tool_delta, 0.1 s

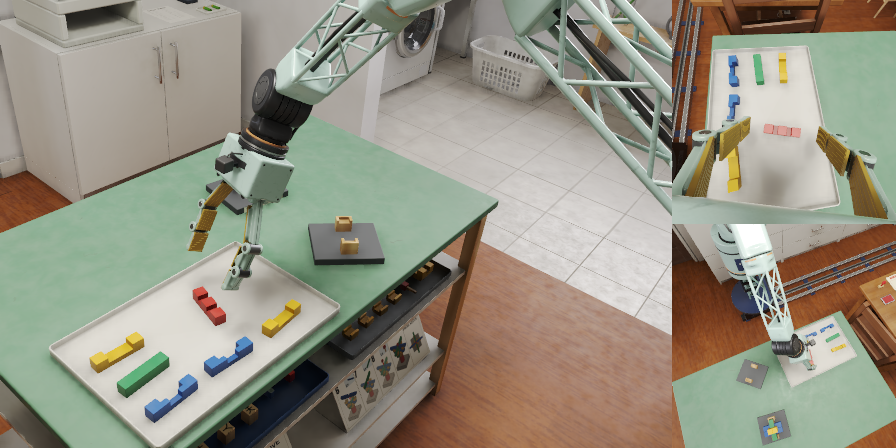R -165 770 956, -33 91 -26, -61 0 79, 127. Camera 890, 5 57 82, 100 -9 0

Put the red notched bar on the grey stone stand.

R495500526499500500482
